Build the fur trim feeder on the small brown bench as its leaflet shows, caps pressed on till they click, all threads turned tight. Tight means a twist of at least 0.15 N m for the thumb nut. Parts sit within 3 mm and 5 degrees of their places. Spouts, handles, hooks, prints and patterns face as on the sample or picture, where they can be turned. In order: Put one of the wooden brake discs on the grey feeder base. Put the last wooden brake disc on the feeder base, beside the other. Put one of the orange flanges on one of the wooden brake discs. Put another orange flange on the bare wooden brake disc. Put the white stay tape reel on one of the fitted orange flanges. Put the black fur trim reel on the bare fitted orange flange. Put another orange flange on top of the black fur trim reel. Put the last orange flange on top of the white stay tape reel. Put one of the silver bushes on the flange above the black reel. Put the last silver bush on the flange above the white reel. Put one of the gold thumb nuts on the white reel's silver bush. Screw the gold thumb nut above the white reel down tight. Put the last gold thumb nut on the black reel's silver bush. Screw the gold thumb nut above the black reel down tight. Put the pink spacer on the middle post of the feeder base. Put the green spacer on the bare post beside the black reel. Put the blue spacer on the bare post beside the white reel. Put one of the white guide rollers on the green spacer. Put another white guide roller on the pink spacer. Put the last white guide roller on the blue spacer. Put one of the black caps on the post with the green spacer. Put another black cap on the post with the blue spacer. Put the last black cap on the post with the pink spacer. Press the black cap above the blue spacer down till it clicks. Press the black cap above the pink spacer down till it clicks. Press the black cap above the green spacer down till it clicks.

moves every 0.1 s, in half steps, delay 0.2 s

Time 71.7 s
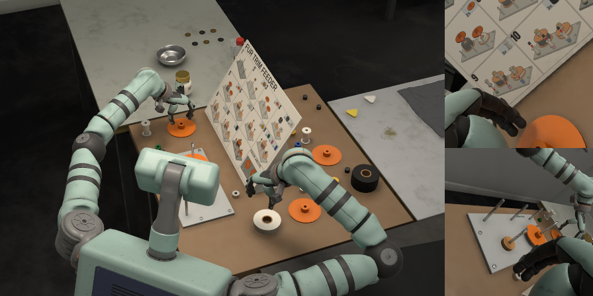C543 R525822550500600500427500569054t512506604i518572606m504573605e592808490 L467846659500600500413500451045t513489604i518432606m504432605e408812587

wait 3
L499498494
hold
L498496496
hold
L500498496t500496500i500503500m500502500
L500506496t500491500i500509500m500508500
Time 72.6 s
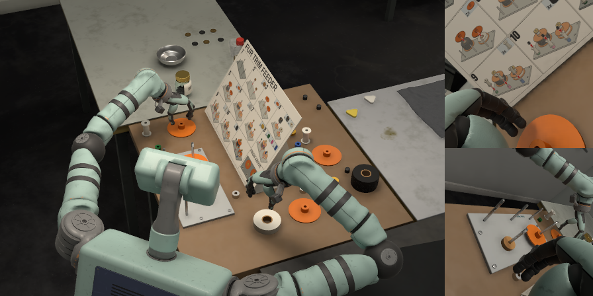C543 R525822550500600500427500569054t512506604i518572606m504573605e592808490 L467846659500600500413500451045t513489604i518432606m504432605e408813587

L498514496t500487500i500512500m500512500
L498518496t500488500i500513500m500512500
L498520496t500489500i500507500m500511500
L500514496t500496500i500507500m500505500
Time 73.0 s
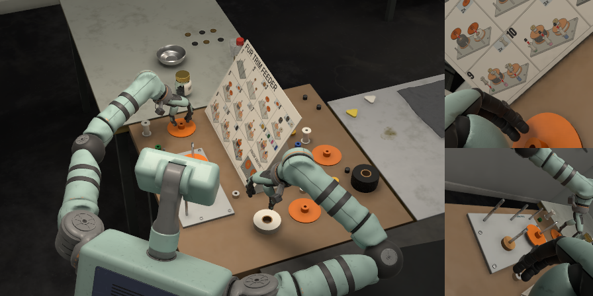C543 R525822550500600500427500569054t512506604i518572606m504573605e592808490 L467848659500600500413500451026t513480605i518442606m504441605e407814587

L500508496t500500499i500503499m500499500
Lt500495498i500506498m500500499
Lt501489497i499507498m500502499
Lt501489497i499507498m500503499
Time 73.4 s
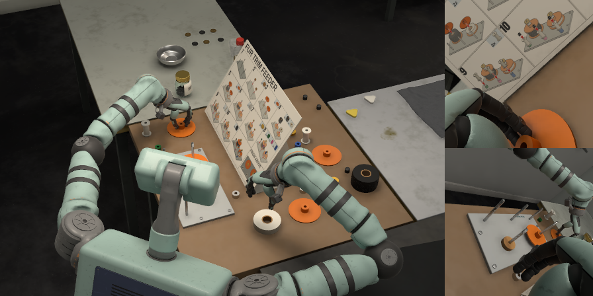C543 R525822550500600500427500569054t512506604i518572606m504573605e592808490 L467851659500600500413500451018t513477605i518447606m503446605e407815587

Lt501492498i499505498m500502499
Lt502491498i500506498
Lt501493498
hold
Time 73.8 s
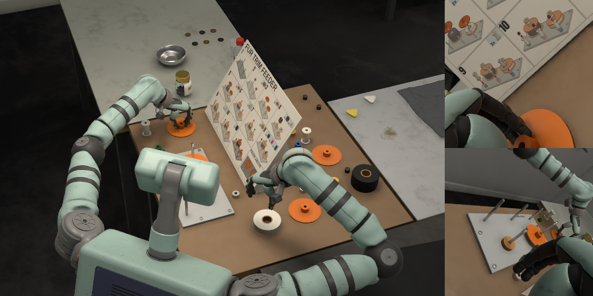C543 R525822550500600500427500569054t512506604i518572606m504573605e592808490 L467851659500600500413500451017t512476604i517448605m503446605e407816587

hold
Lt501492498
hold
L498494496
L498488496
L498474496
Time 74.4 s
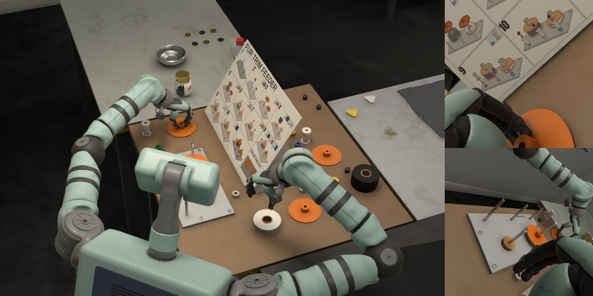C543 R525822550500600500427500569054t512506604i518572606m504573605e592808490 L467851659500600500413500451017t513476604i518448605m503446605e407816587

L499458494
L502446483500502500500
L507440469500506500500
L512432449500508500500
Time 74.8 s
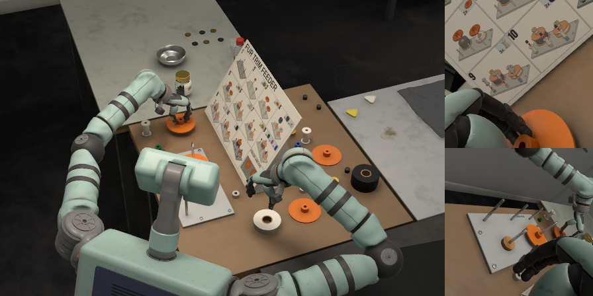C543 R525822550500600500427500569054t512506604i518572606m504573605e592808490 L467845658500600500413500451017t513476604i518448605m503446605e407813587

L517428433500508500500e472468494
L518428425500510500500t502490497i499507498m500503499
L519430420499512498500t502489497
L522438416497514499500i499508498
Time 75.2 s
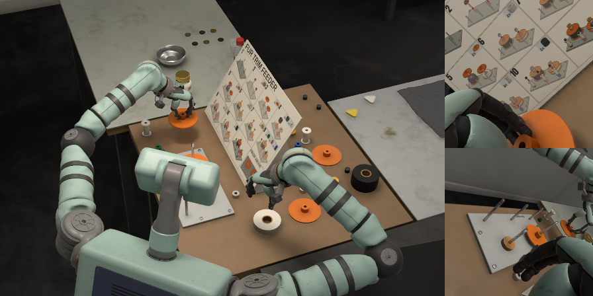C543 R525822550500600500427500569054t512506604i518572606m504573605e592808490 L471829645500600501410500457016t513476604i518448605m503446605e399805586

L524446411497516499500t501489497
L526454407499516498500
L526464403500516500500i500508497
L527474400498516501500
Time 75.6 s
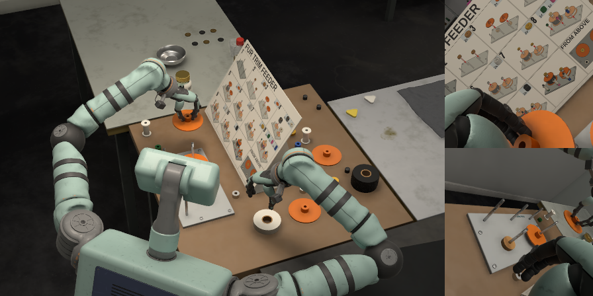C543 R525822550500600500427500569054t512506604i518572606m504573605e592808490 L475819629500600501406501466016t513476604i518448606m503446605e396801584

L529482399498516501500
L530490398497514499500
L530496398497512499500
L529502399498510501500
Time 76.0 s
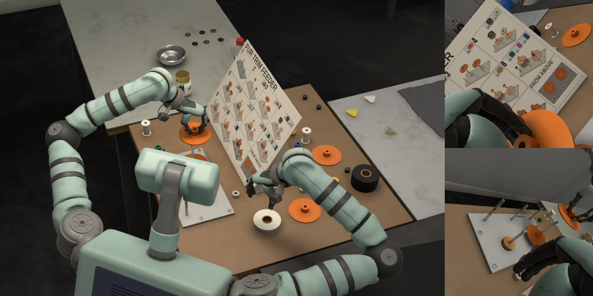C543 R525822550500600500427500569054t512506604i518572606m504573605e592808490 L481814607500600501403500477016t513476604i518448605m503446605e393798583

L526508403498510501500
L525514417497508499500
L519518433497506499500e513502504
L510528459e506508503
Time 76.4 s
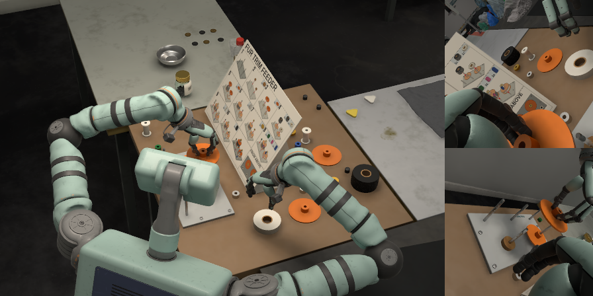C543 R525822550500600500427500569054t512506604i518572606m504573605e592808490 L488816587500600501401500484016t513476604i518448605m503446605e395796583

L504536482e505518504
L501536493t501491498i499507498e500522504
L499528498t500493498i499505498m501502499
L499514498
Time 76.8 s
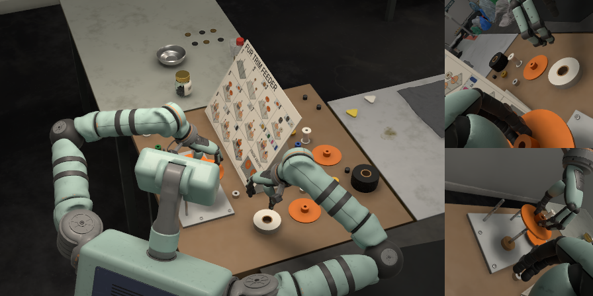C543 R525821550500600500427500569054t512506604i518572606m504573605e592808490 L490823579500600500401500485016t513476604i518448605m503446605e396797584

hold
Lm500502500
hold
hold
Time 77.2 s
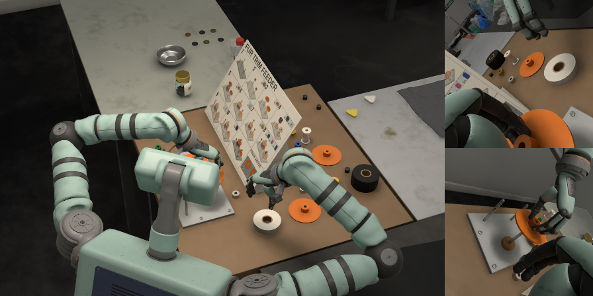C543 R525822550500600500427500569054t512506604i518572606m504573605e592808490 L490827579500600500401500486017t512476604i518448605m504446605e396799584

hold
L498498501
hold
hold
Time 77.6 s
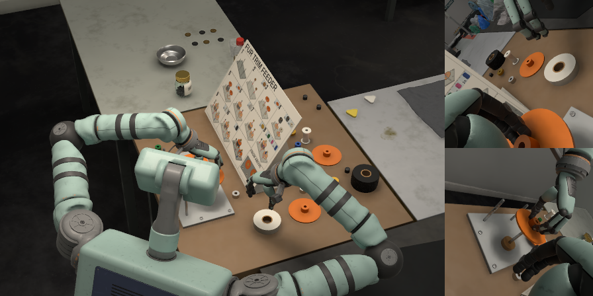C543 R525822550500600500427500569054t512506604i518572606m504573605e592808490 L490827579500600500401500486017t512476604i518448605m504446605e396799584

hold
L499504498
L499512498
L500512500
L499508498
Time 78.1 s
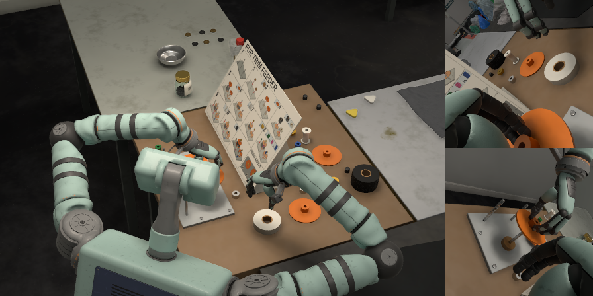C543 R525822550500600500427500569054t512506604i518572606m504573605e592808490 L490827579500600500401500486017t512476604i518448605m504446605e396799584

L499504498
L499504498
L499506498t502493499i500505499m500503499
L499506498
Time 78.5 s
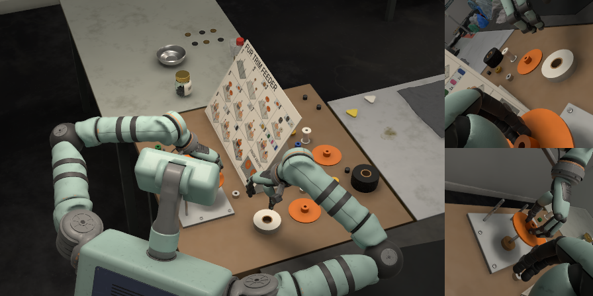C543 R525822550500600500427500569054t512506604i518572606m504573605e592808490 L490830580500600500401500486017t512476604i518448605m504446605e395801584

hold
hold
hold
L498506496
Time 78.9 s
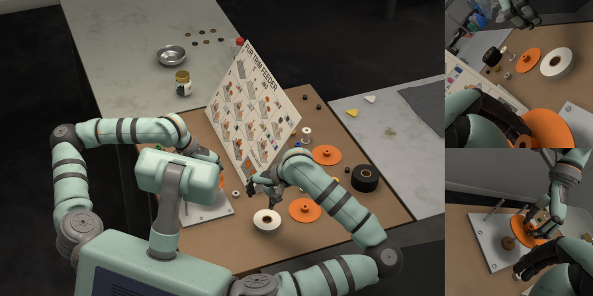C543 R525822550500600500427500569054t512506604i518572606m504573605e592808490 L490832580500600500401500486017t514476604i518447605m503446605e395802584

L498518496
L499530498
L499538498
L497542499
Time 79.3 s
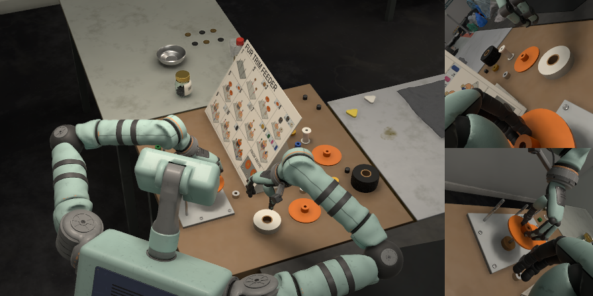C543 R525822550500600500427500569054t512506604i518572606m504573605e592808490 L490834579500600500401500486017t514476604i518447605m503446605e395803584

L499542498t500492498
L499532498
L499520498
L499508498
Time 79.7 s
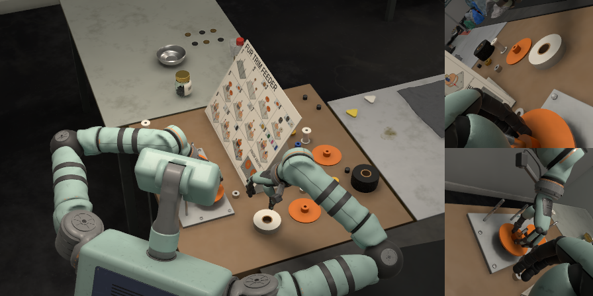C543 R525822550500600500427500569054t512506604i518572606m504573605e592808490 L490843579500600500401500486017t514476604i518447605m503446605e394808585

hold
hold
Lt500496499i500503499m500501499
Lt501500500i500501500m500501500
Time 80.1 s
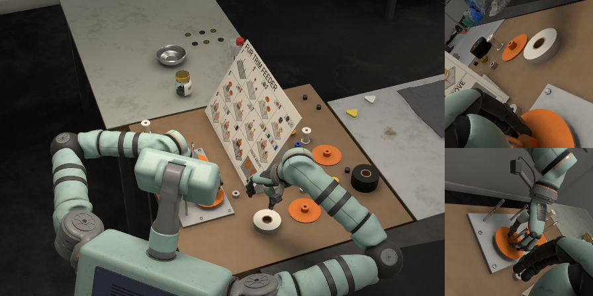C543 R525822550500600500427500569054t512506604i518572606m504573605e592808490 L490846579500600500401500486016t513476604i518447605m503446605e394810585

Lt500501500i500499500m500499500
Lt500501500i500498500m500498500
Lt500502500i500497500m500497500
R502494499 L499494498t500503500i500497500m500497500
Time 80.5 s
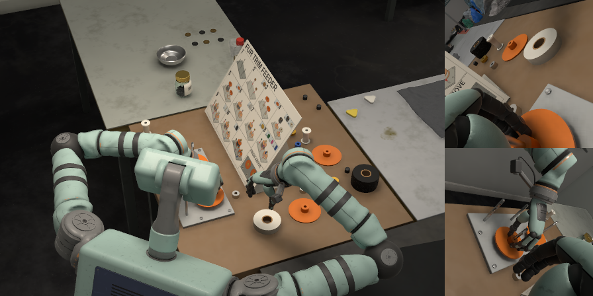C543 R525822550500600500427500569054t512506604i518572606m504573605e592808490 L490846579500600500401500486019t513478605i518446605m503445605e394810585

R511484503500502500500 L499476498t500508500i500491500m500492500
R523472509500504500500 L499456498t500513500i500486500m500487500
R539458514500508500500 L498436496t500516500i500483500m500483500
R552448522500512500500 L500424496t500518500i500482500m500482500
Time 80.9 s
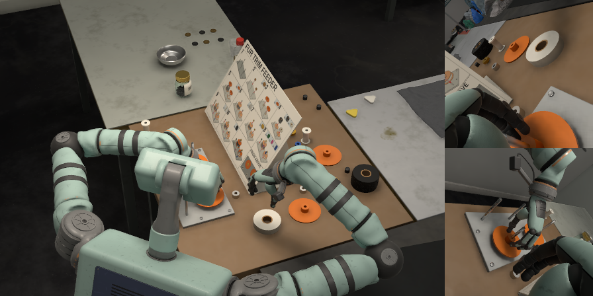C543 R527820551500600500428500569054t512506604i518572606m504573605e592807490 L490843580500600500401500486030t513483605i518440606m503440605e394809585

R563446530502514499500 L510432493t500518499i500482499m500482500
R568448535502518499500 L520450487t500515499i500486499m500485500
R569450534500518500500 L542478476i499491499m500490500
R568452530499516498500 L561502466t500504499
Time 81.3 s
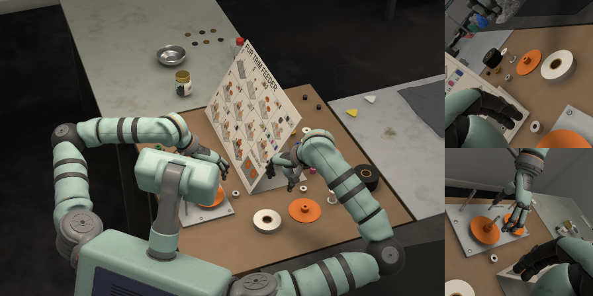C543 R540809556500600500435500576054t512506604i518572606m504573605e592803488 L492829578500600500401500485074t513504605i518417605m503417606e396801584

R559458523501514497500 L575516458
R549464515502510499500 L584522454
R536472508502506499500 L587524450
R522482504 L585526451501502497500
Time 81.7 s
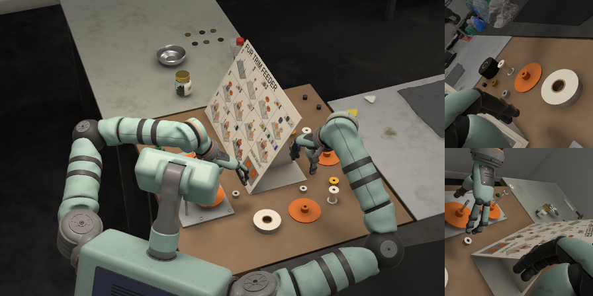C543 R554800563500600499444500583054t512506604i518572606m504573605e591798490 L506831571499600500401499486081t513510603i517413605m503410606e410799586

R510490502 L581528456
R500494500 L572528460
L551532469
L532534479
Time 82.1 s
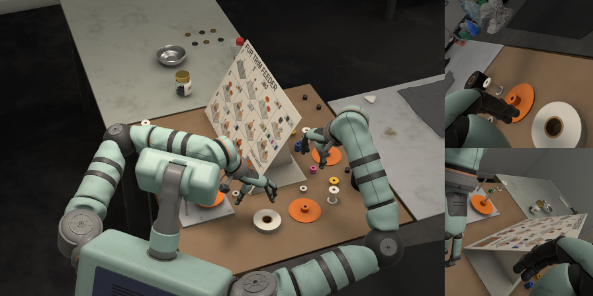C543 R559797564500600500445500583054t512506604i518572606m504573605e590797490 L525837561499600500401499486081t513510603i517413605m503410606e431801585

L513532491
L504526498
L497514499
hold
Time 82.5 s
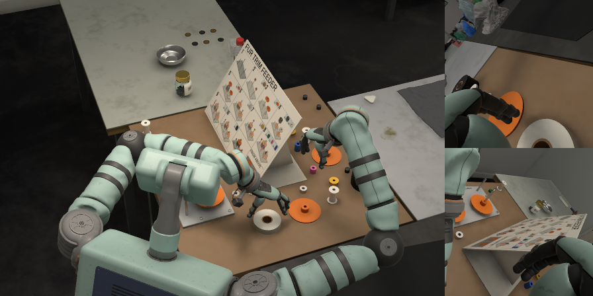C543 R558797564500600500445500583054t512506604i518572606m504573605e590796490 L531844558500600500401500486081t513510603i517413605m503410606e439806582

hold
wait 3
R496496500
hold
hold
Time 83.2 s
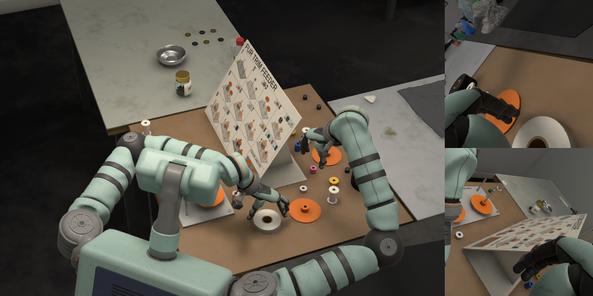C543 R558797564500600500445500583054t512506604i518572606m504573605e590797490 L531846558500600500401500486081t513510603i517413605m503410606e439807583

hold
L499506498
L498518496
L496522497
L496522497
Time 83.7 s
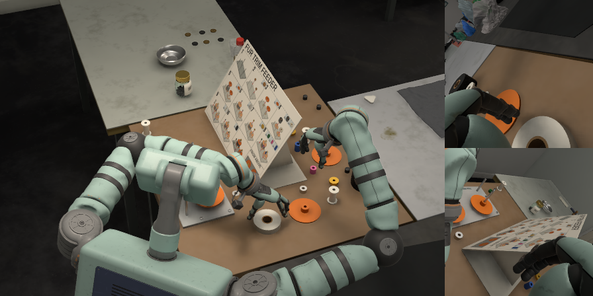C543 R558797564500600500445500583054t512506604i518572606m504573605e590796490 L531847558500600500401500486081t513510603i517413605m503410606e439808583

L497516499
L497508499
L497502499
hold
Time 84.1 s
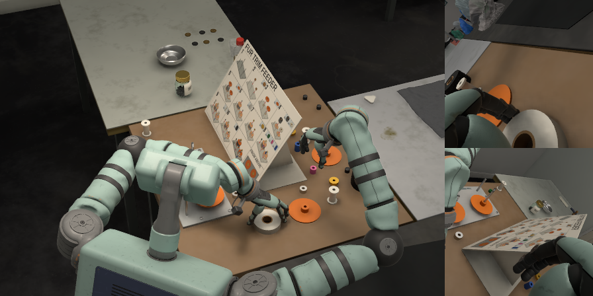C543 R558797564500600500445500583054t512506604i518572606m504573605e590796490 L531852558500600500401500486081t513510603i517413605m503410606e439811583

hold
Lt500498501i500499500m500503500
Lt500492501m500508500
Lt500489501m500512500
Lt500493502i500502501m500499500
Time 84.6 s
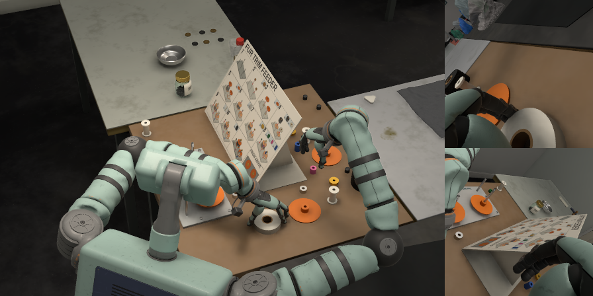C543 R558797564500600500445500583054t512506604i518572606m504573605e590796490 L531852558500600500401500486081t513510603i517413605m503411605e439811583

Lt500496502i500506502m500497500
Lt500491503i500510503m500501501
L497494499t500496501i500507502m500501500
L497480499t500497501i500504501
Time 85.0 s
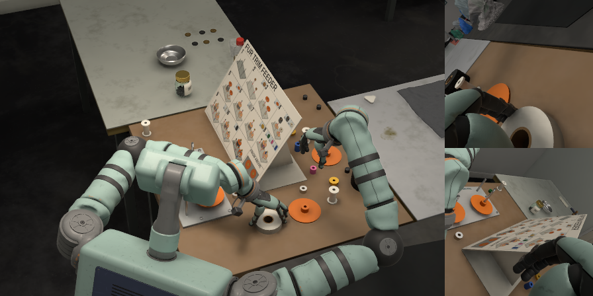C543 R558797564500600500445500583054t512506604i518572606m504573605e590796490 L531852558500600500401500486078t513504605i517413605m503414606e439811583

L496462500
L485452506t500495501i500503501m500501500
R496496497 L469450514500502500500t500495501i500502500
L448448525t500495501m500502500
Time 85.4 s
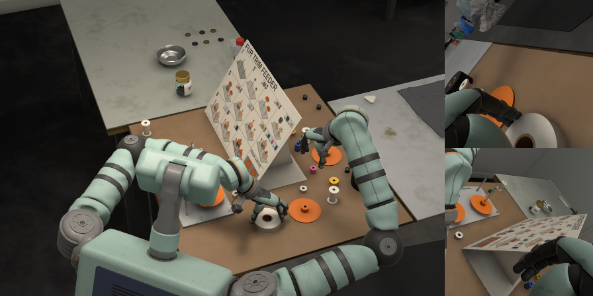C543 R558797564500600500445500583054t512506604i518572606m504573605e590796490 L531848558500600500401500486072t513502606i517419607m503416606e439809583

L433448535500504500500t500505498i500494498
L426446539t499504498i500499498m500504499
L423448538501504502500
L421450539t500499499i500503500m500505500
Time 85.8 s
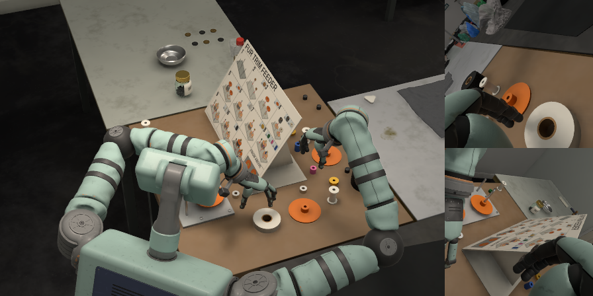C543 R558797564500600500445500583054t512506604i518572606m504573605e590796490 L521838563501600500401501488067t513498606i517420606m503417606e428803585

L423452538t500497499i500504500
L451468523t500496500
Lt500499500i501500500
Lt500499500i500501500
